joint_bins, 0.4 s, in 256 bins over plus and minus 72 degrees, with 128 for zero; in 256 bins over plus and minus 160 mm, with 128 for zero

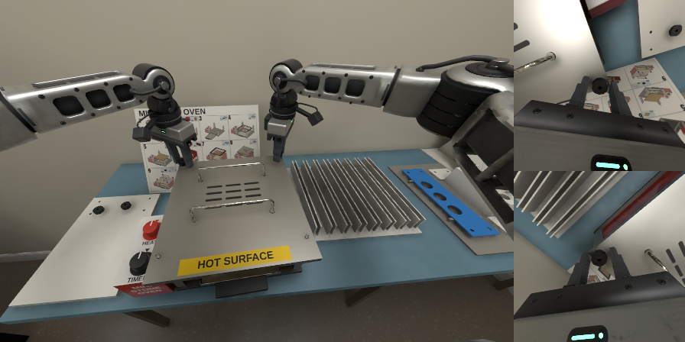R joints 98 26 -98 75 -82 88 -13, 530 -136 1039, 0 0 -100, -88 48 0, 37. L joints 96 27 -94 74 -85 90 13, 534 145 1037, 0 0 -100, 56 83 0, 37. Torso joints 465. Base. Head -8 42. Camera 123 -12 1345, 74 -10 -67, -14 -99 0

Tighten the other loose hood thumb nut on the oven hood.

125 128 132 128 125 130 42 86 130 128 123 128 131 125 213 85 129 128 128 128 128 128
